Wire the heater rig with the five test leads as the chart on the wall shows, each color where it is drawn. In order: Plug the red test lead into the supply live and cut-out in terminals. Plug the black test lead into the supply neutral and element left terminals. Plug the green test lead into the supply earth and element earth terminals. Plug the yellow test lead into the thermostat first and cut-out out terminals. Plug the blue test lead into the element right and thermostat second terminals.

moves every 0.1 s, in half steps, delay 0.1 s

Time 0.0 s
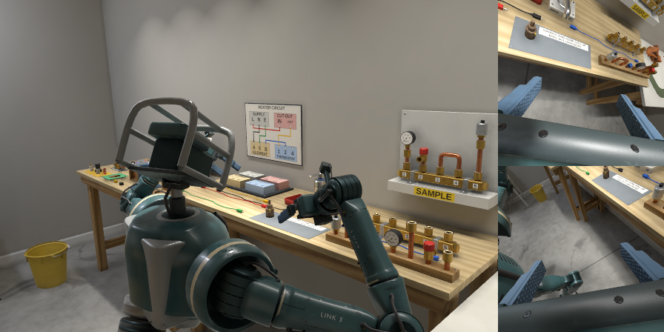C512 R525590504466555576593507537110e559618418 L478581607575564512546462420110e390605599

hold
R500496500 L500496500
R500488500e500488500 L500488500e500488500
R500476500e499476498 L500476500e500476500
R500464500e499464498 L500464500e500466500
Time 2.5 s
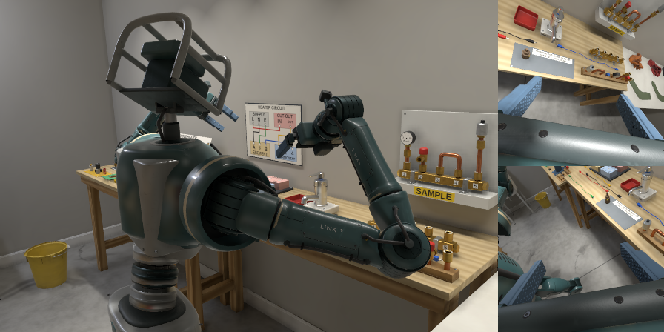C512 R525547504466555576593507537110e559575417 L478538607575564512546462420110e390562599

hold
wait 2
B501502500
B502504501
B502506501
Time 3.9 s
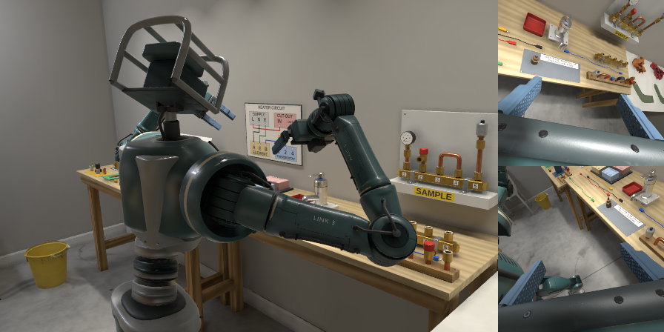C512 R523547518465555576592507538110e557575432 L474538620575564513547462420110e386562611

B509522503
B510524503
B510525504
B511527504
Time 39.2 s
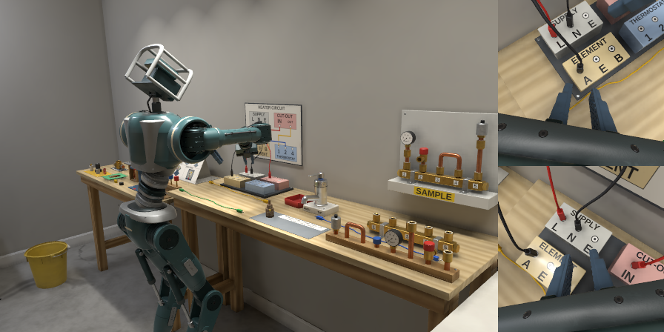C512 R492611778510584553599489499026e508555678 L453609792550586504487512402026e352548799

R486476398464484490500 L442476484515516534500e500474497
R485480392465484491500 L442480484514514533500
R485488389464486493500 L442486484515514532500
R486492388463486491500e510460464 L441492483515516532500
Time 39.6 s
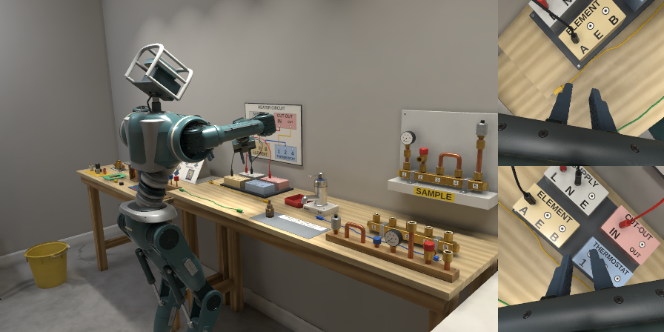C512 R489607756511594531598484514026e512547669 L440604788529595510473518405026e351544798

R485498386464486490500 L441498483515516534500
R485502386464486490500 L442500481515514534500
R485508386463486491500 L443504480515514532500
R485512386463486491500 L445512481515516532500
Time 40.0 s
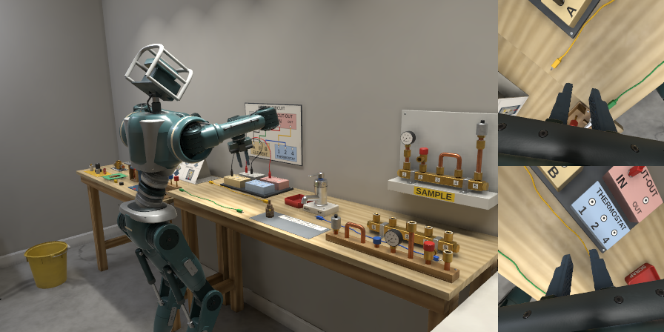C512 R486607731517598508594482528026e514540662 L428604784507598519458520412026e354541798

R485516389465486491500 L446516483514516533500e530484499
R487520393465486491500 L448518481515514534500
R488524397463486491500 L450522481516514533500
R487528402463486491500 L452528482515516532500
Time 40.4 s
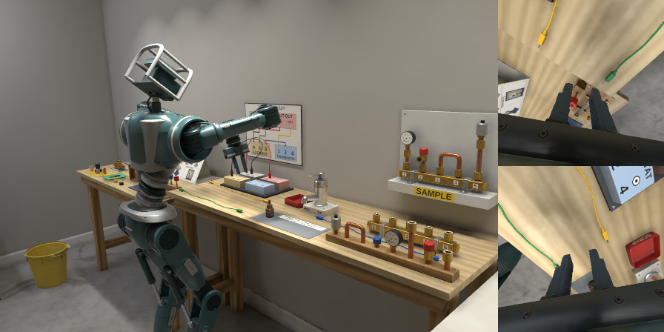C512 R483611708524596486589484543026e515539658 L416608780486594530443517419026e360538798

R488532410465486491500 L455532485515516532500
R490536417465486491500e496506517 L459534486515516532500
R490538426465486491500e492512530 L465538485515514532500
R490540436465486491500 L469542487515514532500
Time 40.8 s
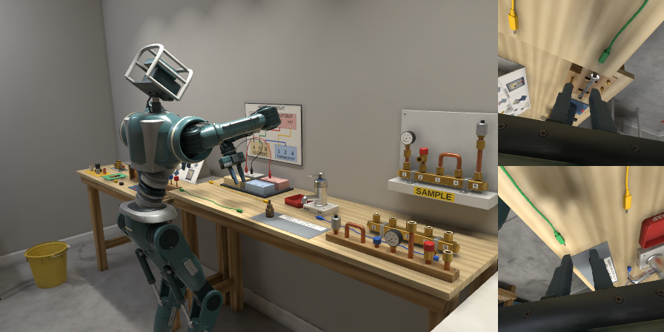C512 R481618690533588465583490555026e514541661 L407616777468585543431511428026e373540799

R492546445465486491500 L474546491515514532500
R494550455468486491500 L478550492513514530500
R496552470477490493500 L485552493510510522500
R497548482485494495500 L491548495505506512500
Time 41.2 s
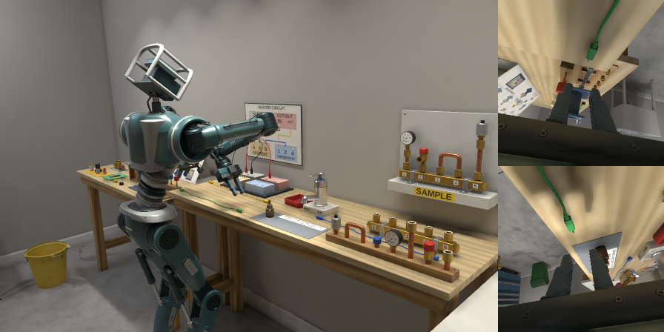C512 R480628680543576451576499564026e511550671 L403626775456572554423502436026e389548797

R498530490 L494530498500504506500
hold
R500502500 L500502500500500500500
hold
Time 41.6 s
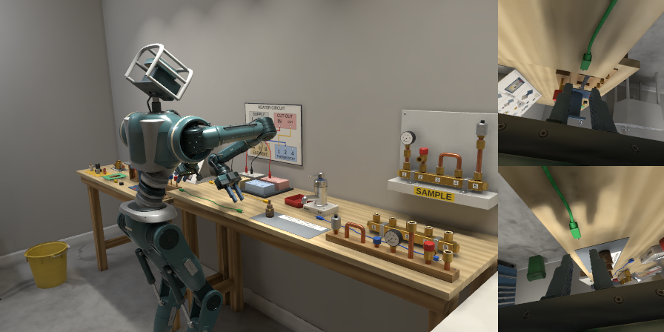C512 R480632679544574449576500565026e511553673 L402630775455570555422500437026e391551796

hold
hold
R500512500499500502496 L501512498500498500496e507504498
R500526497 L501526498e514510496
R500538494 L501538498500498500500
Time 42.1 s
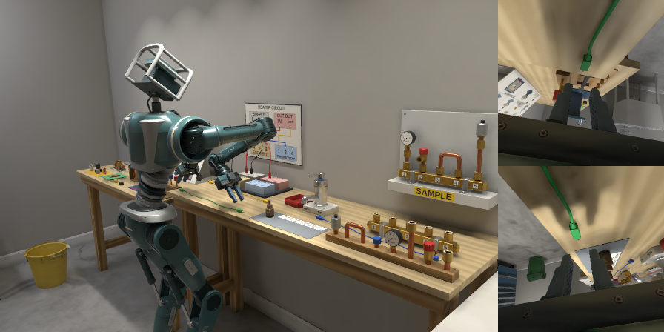C512 R480634679544574449576500565022e511555673 L402632775455570555423500436022e393552796

R500542497500498500500 L501542498
R500538497 L500538500
R500528500 L500528500
R500516500 L498516499
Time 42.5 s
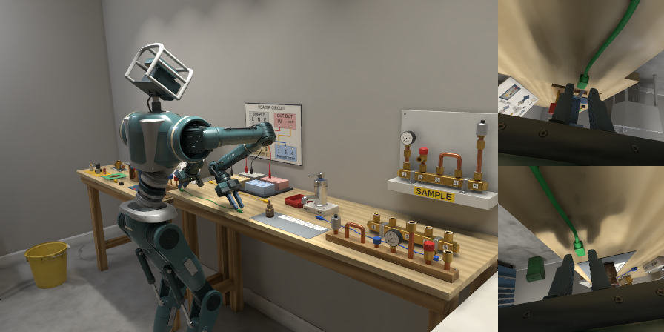C512 R480642678544574449575501566022e510560674 L402640775454570555423500436022e395557795

R500508500 L500506500
R500502500
hold
R500500500500500500478 L500500500500500500478
